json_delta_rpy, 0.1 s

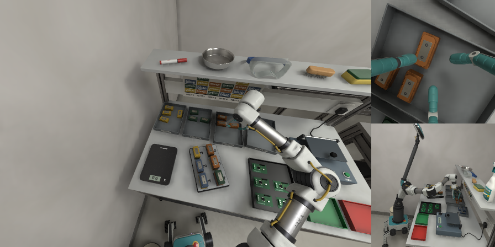R 707 -406 71, 21 -15 -96, -87 42 -26, 55, tips 0 -34 199, 29 17 199, -29 17 199. Base. Camera 314 -20 736, 56 -9 -82, -16 -99 0

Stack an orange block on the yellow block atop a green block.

{"arm": {"position": {"x": 1.5, "y": -2.1, "z": -3.2}, "rotation": {"roll": -0.2, "pitch": 0.5, "yaw": 0.8}}}
